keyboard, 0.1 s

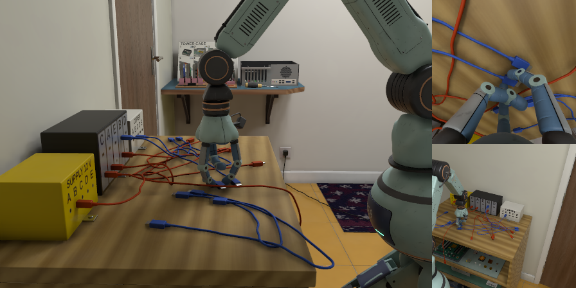R 3 325 892, 2 100 -2, 35 -2 -94, 27, tips 0 29 102, 13 8 147, -18 9 147. Base. Camera 1160, 0 26 96, 100 1 0

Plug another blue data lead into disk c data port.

> x18 index -5 -3 -2
